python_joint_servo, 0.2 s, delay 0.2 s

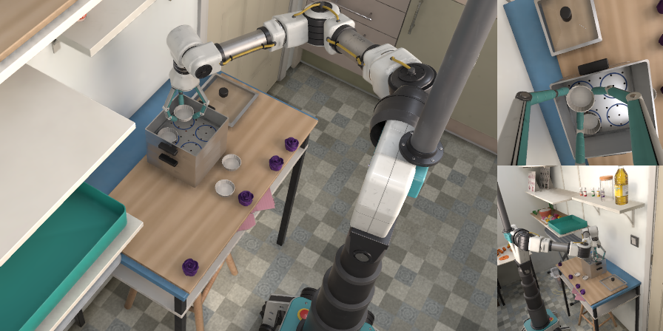R joints 70 43 -79 98 70 -91 -73, 614 -244 147, 5 -8 -100, -59 80 -9, 52, tips 0 -32 200, 28 17 199, -27 16 199. Torso joints 440. Base. Camera 53 949 1640, 17 -58 -79, -92 -38 8
arm.servo_j([1.219, 0.757, -1.375, 1.706, 1.221, -1.585, -1.275])
arm.gripper.move(0.052)
arm.move_thumb(0.000, -0.032, 0.200)
arm.move_index(0.028, 0.017, 0.199)
arm.move_middle(-0.027, 0.016, 0.199)
torso.move(0.440)
base.move(0.000, 0.000, 0.000)

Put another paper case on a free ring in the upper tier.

arm.servo_j([1.184, 0.750, -1.388, 1.688, 1.189, -1.547, -1.278])
arm.gripper.move(0.049)
arm.move_thumb(0.000, -0.032, 0.199)
arm.move_index(0.026, 0.016, 0.199)
arm.move_middle(-0.026, 0.015, 0.200)
